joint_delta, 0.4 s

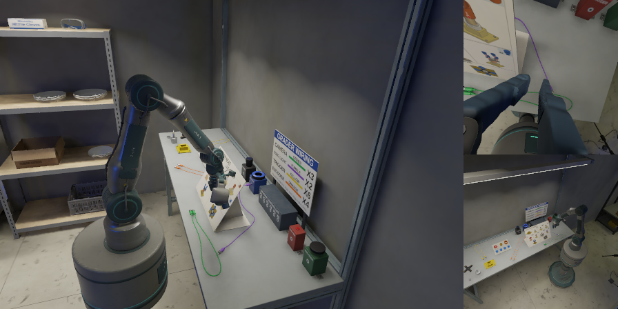R joints -28 11 134 -17 24 -151, 416 171 194, 25 -1 -97, 23 -97 6, 21. Torso joints 281. Base. Camera 391 -910 957, 4 90 -43, 100 -3 3

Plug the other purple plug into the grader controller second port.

R514552539339457475500
